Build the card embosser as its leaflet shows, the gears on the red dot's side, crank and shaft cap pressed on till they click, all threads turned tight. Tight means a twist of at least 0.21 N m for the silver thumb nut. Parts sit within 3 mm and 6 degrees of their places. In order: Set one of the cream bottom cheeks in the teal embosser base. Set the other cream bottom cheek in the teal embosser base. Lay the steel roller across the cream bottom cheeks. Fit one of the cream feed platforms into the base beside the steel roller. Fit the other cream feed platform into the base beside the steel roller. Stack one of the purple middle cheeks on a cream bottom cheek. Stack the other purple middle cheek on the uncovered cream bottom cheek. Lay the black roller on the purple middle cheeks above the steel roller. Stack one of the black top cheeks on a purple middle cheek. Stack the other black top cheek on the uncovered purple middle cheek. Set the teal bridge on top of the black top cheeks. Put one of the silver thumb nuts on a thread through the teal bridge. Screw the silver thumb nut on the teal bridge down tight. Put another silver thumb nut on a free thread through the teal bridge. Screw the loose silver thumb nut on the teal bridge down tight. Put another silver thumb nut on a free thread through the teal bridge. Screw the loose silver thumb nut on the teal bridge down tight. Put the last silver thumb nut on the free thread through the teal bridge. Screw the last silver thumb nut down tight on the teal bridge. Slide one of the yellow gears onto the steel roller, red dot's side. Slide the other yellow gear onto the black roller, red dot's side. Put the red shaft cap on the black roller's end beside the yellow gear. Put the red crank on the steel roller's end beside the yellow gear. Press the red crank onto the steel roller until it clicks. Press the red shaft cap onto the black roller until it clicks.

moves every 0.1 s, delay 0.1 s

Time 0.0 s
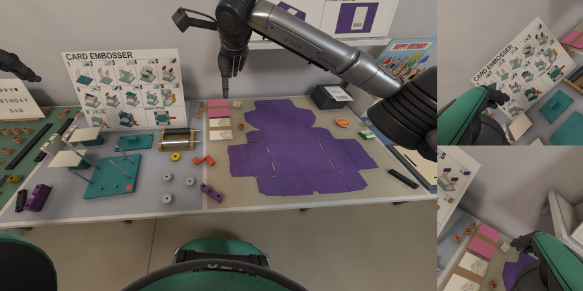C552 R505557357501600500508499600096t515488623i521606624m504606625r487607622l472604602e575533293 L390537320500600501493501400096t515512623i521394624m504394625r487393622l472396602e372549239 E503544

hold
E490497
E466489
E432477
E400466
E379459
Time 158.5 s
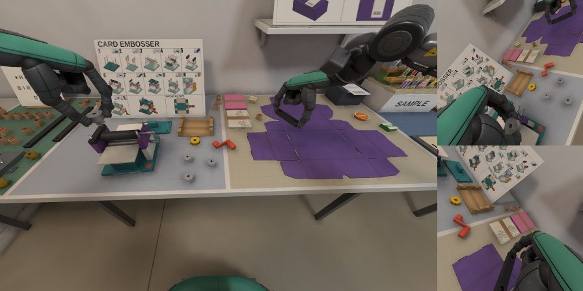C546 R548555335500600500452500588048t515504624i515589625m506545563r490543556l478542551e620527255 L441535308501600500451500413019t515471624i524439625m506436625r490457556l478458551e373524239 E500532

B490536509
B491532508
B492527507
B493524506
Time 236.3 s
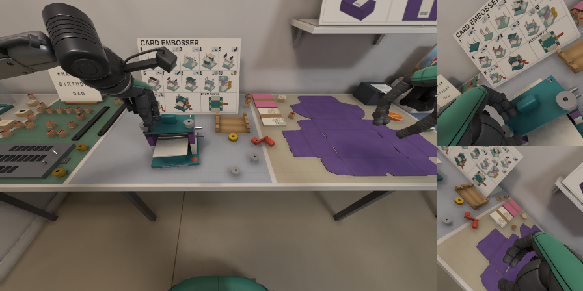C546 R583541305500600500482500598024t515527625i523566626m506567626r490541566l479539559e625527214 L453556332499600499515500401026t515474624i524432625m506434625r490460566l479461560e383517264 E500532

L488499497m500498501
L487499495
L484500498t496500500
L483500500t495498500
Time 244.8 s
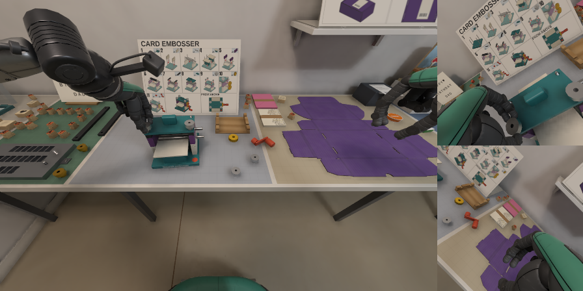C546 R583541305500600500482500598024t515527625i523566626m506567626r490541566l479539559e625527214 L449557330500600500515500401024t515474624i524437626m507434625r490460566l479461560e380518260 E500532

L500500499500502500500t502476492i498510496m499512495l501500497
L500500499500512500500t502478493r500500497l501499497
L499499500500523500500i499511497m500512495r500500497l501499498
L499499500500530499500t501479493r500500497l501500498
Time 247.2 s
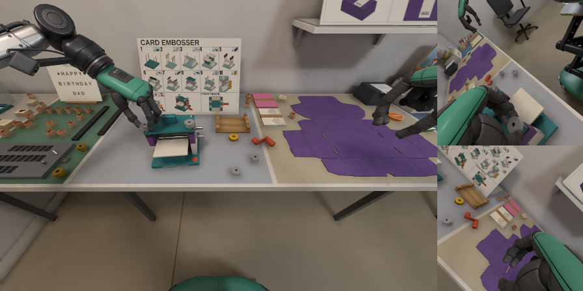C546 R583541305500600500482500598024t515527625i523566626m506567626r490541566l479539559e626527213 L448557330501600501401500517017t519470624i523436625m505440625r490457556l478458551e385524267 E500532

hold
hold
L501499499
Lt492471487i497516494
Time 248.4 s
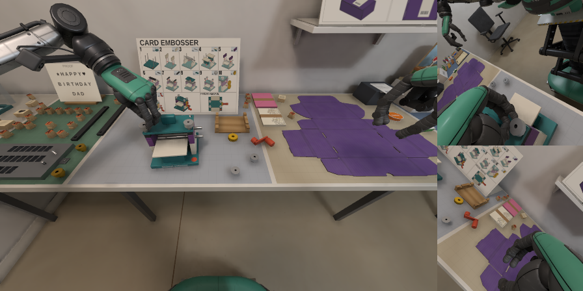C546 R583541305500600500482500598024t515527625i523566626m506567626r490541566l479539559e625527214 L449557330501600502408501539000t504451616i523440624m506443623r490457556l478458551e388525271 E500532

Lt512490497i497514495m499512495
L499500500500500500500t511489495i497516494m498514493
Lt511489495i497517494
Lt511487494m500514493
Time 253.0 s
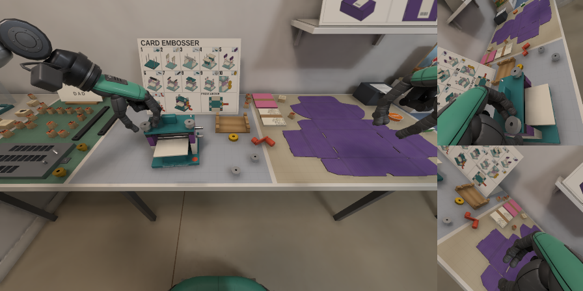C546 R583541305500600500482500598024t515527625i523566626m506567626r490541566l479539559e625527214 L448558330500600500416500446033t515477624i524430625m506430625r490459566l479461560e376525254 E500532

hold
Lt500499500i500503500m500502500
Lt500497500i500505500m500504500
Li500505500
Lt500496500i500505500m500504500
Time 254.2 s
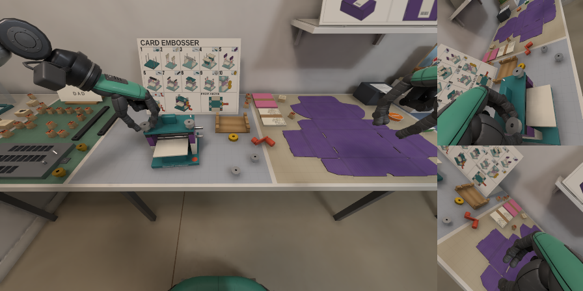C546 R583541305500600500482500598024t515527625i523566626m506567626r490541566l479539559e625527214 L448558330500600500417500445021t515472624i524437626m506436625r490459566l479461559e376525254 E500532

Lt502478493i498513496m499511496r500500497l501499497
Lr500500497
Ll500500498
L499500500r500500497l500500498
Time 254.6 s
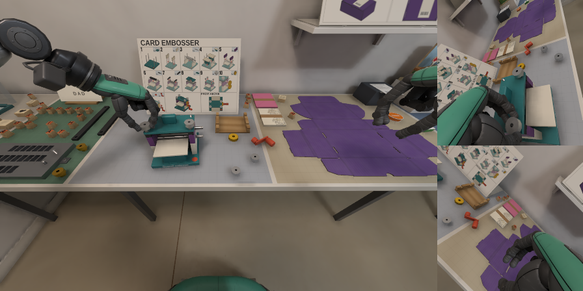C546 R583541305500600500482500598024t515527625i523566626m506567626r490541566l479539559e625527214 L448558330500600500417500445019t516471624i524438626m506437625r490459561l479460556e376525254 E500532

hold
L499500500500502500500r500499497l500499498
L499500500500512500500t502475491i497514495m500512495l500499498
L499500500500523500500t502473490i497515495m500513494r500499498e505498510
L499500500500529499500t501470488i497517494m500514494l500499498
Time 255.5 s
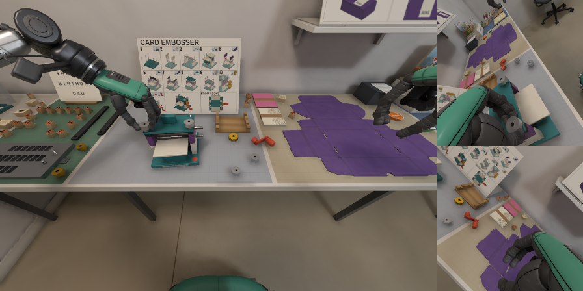C546 R583540305500600500482500598024t515527625i523566626m506567626r490541566l479539559e625527214 L448558330500600500400500490017t523470624i523436626m506440624r490458556l478458551e381525261 E500532

L500499498500495500500t492470488i498522492m500509496
hold
hold
hold
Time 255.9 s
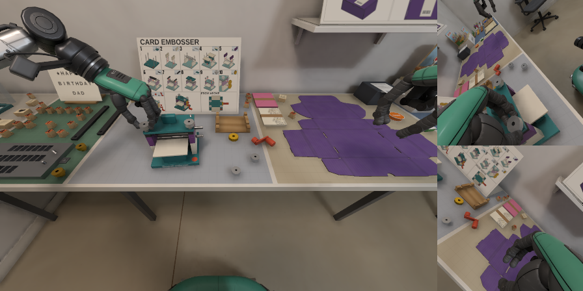C546 R583541305500600500482500598024t515527625i523566626m506567626r490541566l479539559e625527213 L448557330500600500400501497017t519470624i523435626m506441624r490458556l478458551e381525262 E500532

hold
L500499498500509500500
L500499499500518500500
L500500499500522500500t496471487
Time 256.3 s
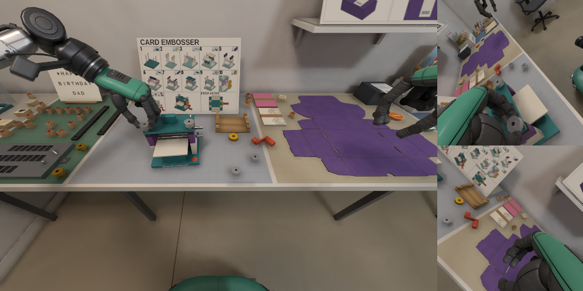C546 R583540305500600500482500598024t515527625i523566626m506567626r490541566l479539559e625527214 L448558330501600501400501500017t517470624i524435626m506441624r490458556l478458551e382526263 E500532

L500499498500522501500e512497515
L500499497500515501500
hold
Li497523491m500507496
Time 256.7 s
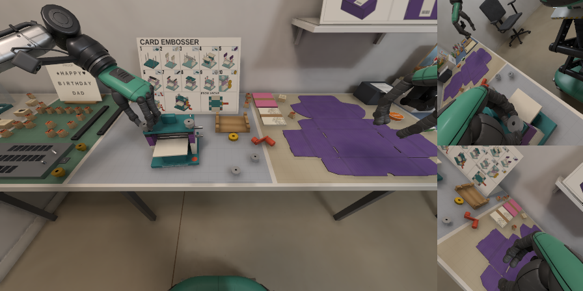C546 R583540305500600500482500598024t515527625i523566626m506567626r490541566l479539559e625527213 L448557330500600500403500526017t517470624i523435627m505442624r490458556l478458551e386525269 E500532

hold
L500499499500500500500
hold
Lt495471488
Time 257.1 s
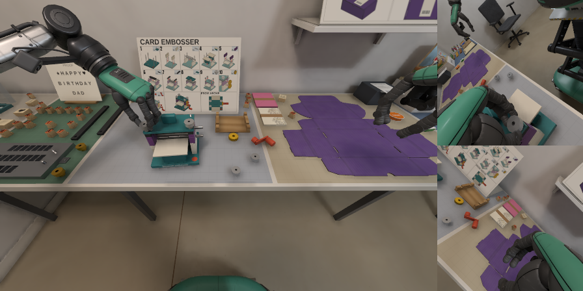C546 R583540305500600500482500598024t515527625i523566626m506567626r490541566l479539559e625527214 L448557330501600500404501526017t517470624i523435626m505442624r490458556l478458551e386525269 E500532

hold
L500499499500500500500
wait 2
Lt494471488m501506497
L500499499500500500500
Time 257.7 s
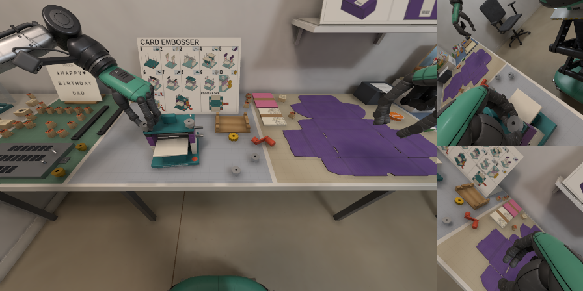C546 R583540305500600500482500598024t515527625i523566626m506567626r490541566l479539559e625527214 L448557330501600500403501525017t517470624i523435626m505442624r490458556l478458551e386525269 E500532

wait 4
Lt495483495i499513496m500503499
Lt499498500i500501500m500501500
Lt500501500i500499500m500499500
L500500499t500501500i499499500m500498500
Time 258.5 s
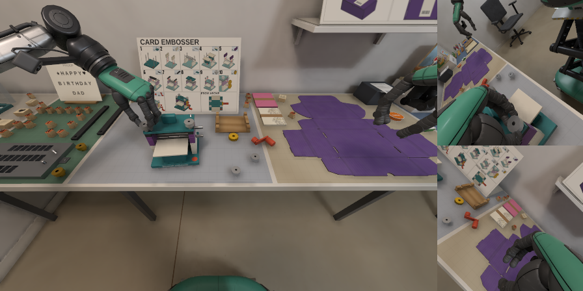C546 R583540305500600500482500598024t515527625i523566626m506567626r490541566l479539559e625527214 L448557330501600500403501525019t517471624i524434627m506441624r490458556l478458551e386525269 E500532

Lt500501499i500498499m500498499
Lt499502500i500498500m500497500
Lt499507499i500493499m500490500r500502502l500501501
Lt498509500i500493499m501485501r500502506l501502505
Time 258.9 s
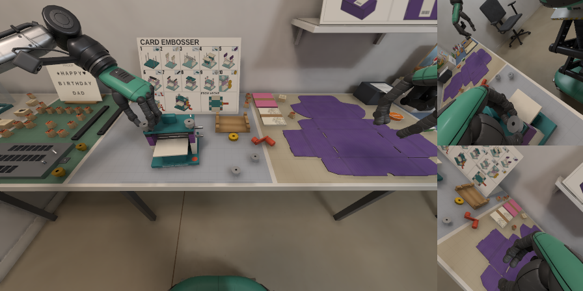C546 R583540305500600500482500598024t515527625i523566626m506567626r490541566l479539559e625527214 L448557330501600500403501525024t517473624i523432626m506438624r490458556l478458551e386525269 E500532

Lt499506500r500500505l500502504
Li500498500m500495501r500500503l501502504
L500493500501501500500r500500502l500501504
L501479498501501501500i500501500r500500502l501500504
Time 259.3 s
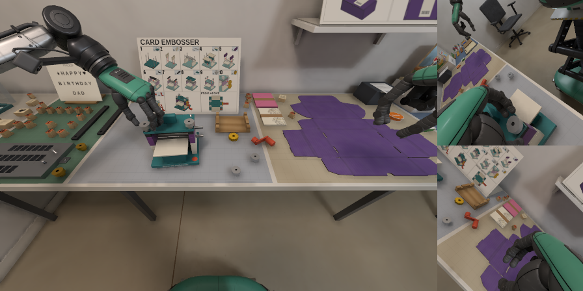C546 R583540305500600500482500598024t515527625i523566626m506567626r490541566l479539559e625527214 L448558330501600500403501525042t516481624i523425625m506424625r490459561l478460555e386525269 E500532

L505470496500496501500m500501500r500500502
L512471493500488500500r500500502
L517479491500483500500r500500502l500500501
L519486491500481500500
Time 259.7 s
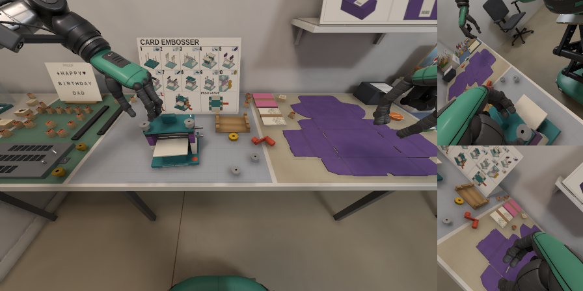C546 R583540305500600500482500598024t515527625i523566626m506567626r490541566l479539559e625527214 L451548329500600501402500519041t515481624i523426625m506425625r490459564l479461559e386522269 E500532

L521492491500480500500r500500501e494493491
L522496491500480500500r500501501e493492489
L523498490500480500500e495495492
L524501490501480500500e496498494
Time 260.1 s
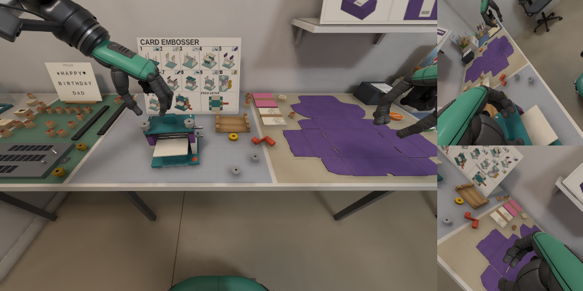C546 R583540305500600500482500598024t515527625i523566626m506567626r490541566l479539559e625527214 L459544325500600501400500491041t515481624i523426625m506425625r490459565l478461560e384519265 E500532

L524503491501480499500e499496497
L524506492500480499500
L524507492500479500500
L525509492500479500500
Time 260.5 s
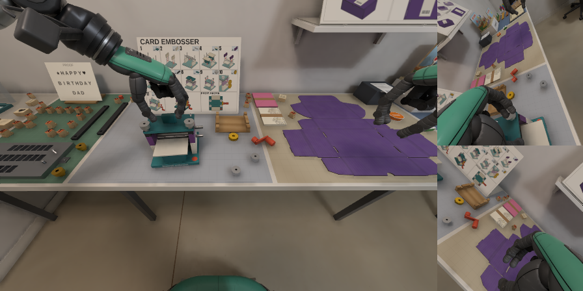C546 R583540305500600500482500598024t515527625i523566626m506567626r490541566l479539559e625527214 L469545321500600501407501463041t515481624i523426625m506425625r490460566l478461560e383518263 E500532

L525510492500480500500
L524512493500480500500
L524513493500480500500
L524514494500480499500
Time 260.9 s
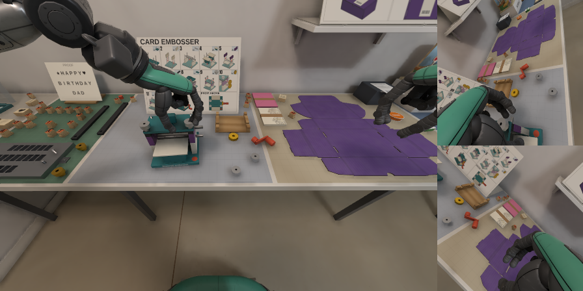C546 R583540305500600500482500598024t515527625i523566626m506567626r490541566l479539559e625527214 L479550318499600501422500438041t515481624i523426625m506425625r490460566l478461560e385515266 E500532

L524514494500480499500e516489515
L523515494500479500500
L523515495500479500500
L523517495500480500500
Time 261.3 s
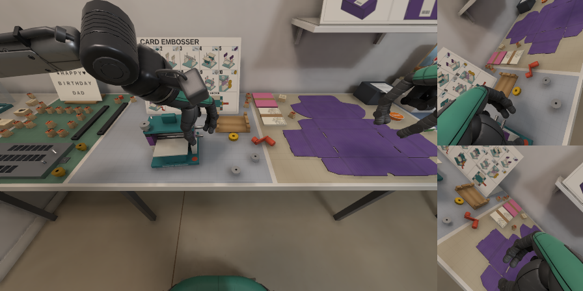C546 R583540305500600500482500598024t515527625i523566626m506567626r490541566l479539559e626527214 L489556315500600501442501418041t515481624i523426625m506425625r490460566l478461560e392511272 E500532

L522517496500480500500
L522517496500479500500
L521517497500479499500
L521518497500480499500e537495518
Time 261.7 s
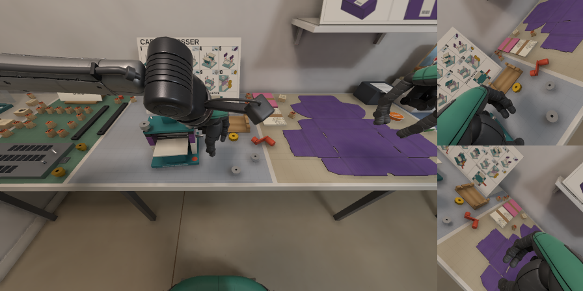C546 R583540305500600500482500598024t515527625i523566626m506567626r490541566l479539559e625527214 L498563314499600501468500405041t515481624i523426625m506425625r490460566l478461560e405509281 E500532

L520519497499480500500
L520518497500480500500
L519519498500480500500
L517518498500482500500
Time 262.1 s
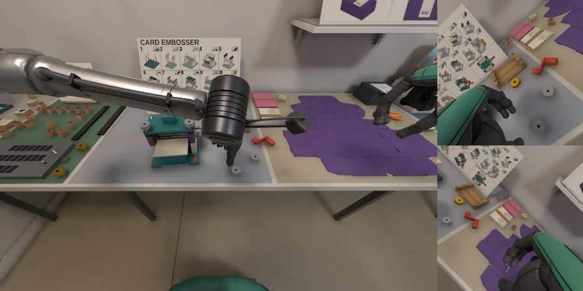C546 R583540305500600500482500598024t515527625i523566626m506567626r490541566l479539559e625527214 L506570313500600500493500400041t515481624i523426625m506425625r490460566l478461560e421509288 E500532

L513514498500486500500
L507507499500493500500
hold
hold
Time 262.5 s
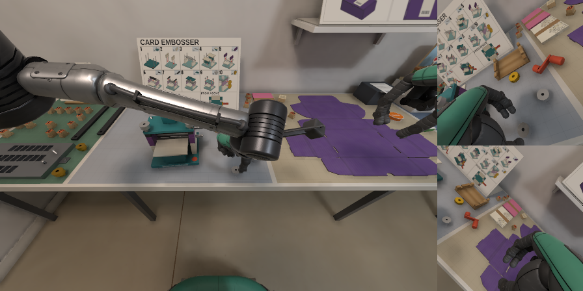C546 R583540305500600500482500598024t515527625i523566626m506567626r490541566l479539559e625527214 L512576312500600500517500401041t515481624i523426625m506425625r490460566l478461560e432511292 E500532

hold
hold
hold
L499499500
hold
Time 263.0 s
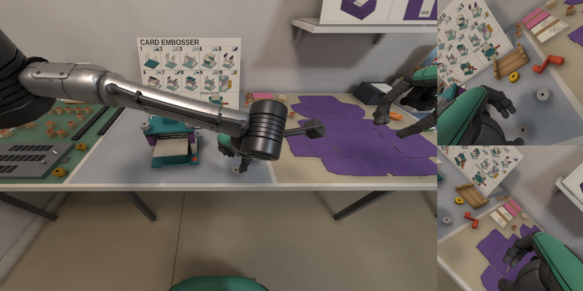C546 R583540305500600500482500598024t515527625i523566626m506567626r490541566l479539559e625527214 L512576312500600500517500401041t515481624i523426625m506425625r490460566l478461560e432511292 E500532

hold
hold
L499511499
L499523499
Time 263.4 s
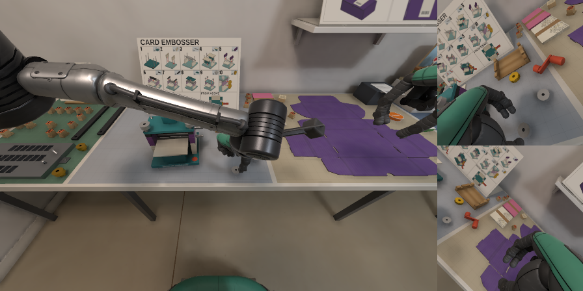C546 R583540305500600500482500598024t515527625i523566626m506567626r490541566l479539559e625527214 L512576312500600500516500401041t515481624i523426625m506425625r490460566l478461560e432511292 E500532

L500528499e505510503
L500524500
L500514500500499500500
L500506499
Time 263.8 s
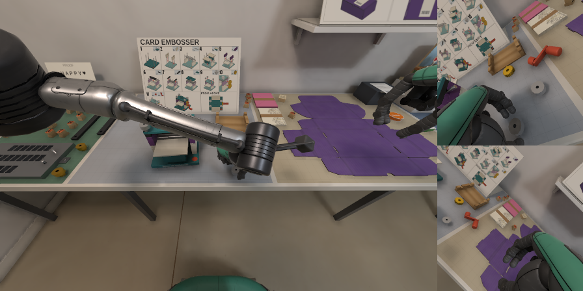C546 R583540305500600500482500598024t515527625i523566626m506567626r490541566l479539559e625527214 L512585312500600500516500401041t515481624i523426625m506425625r490460566l478461560e433515293 E500532

hold
hold
L500499500t500498500i500503500m500503500
Lt500496500i500505500m500505500
Lm500505500
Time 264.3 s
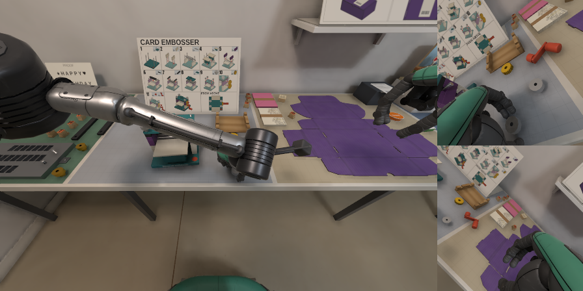C546 R583540305500600500482500598024t515527625i523566626m506567626r490541566l479539559e625527214 L512588312500600500517500401040t516481624i523426625m506426625r490460566l478461560e434516293 E500532

Lt499496500i500505500m500505500
Lt499497500i500505500m500505500
Lt500497500i500505500m500505500
Lt500496500i500505500m500505500
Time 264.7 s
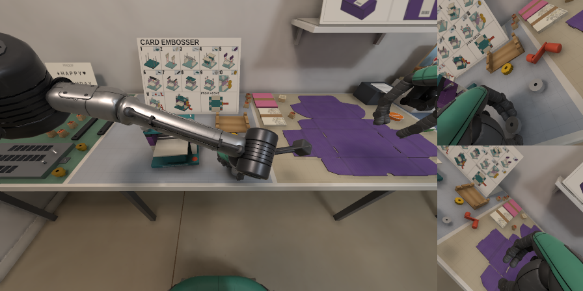C546 R583540305500600500482500598024t515527625i523566626m506567626r490541566l479539559e625527214 L512588312500600500517500401030t515477624i523432625m506432625r490460566l478461560e434516293 E500532

Lt500496500i500505500m500505500
Lt500496500i500505500m500505500
Li500501499m500502499
Lt501490498i499503499m500503498r500500498l501500498
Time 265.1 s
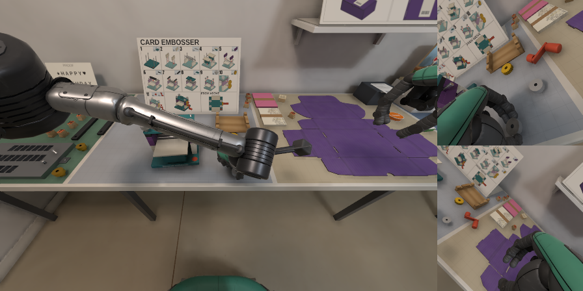C546 R583540305500600500482500598024t515527625i523566626m506567626r490541566l479539559e625527214 L512587312500600500517500402022t515475625i524437626m506437626r490460566l478461560e434516293 E500532

Lt502483495i499506497m500506496r500500497
Lt502482495i499508498m500507497l501500497
Lt501483495i499510497m500509497r500500497
Lr500500497l501500497
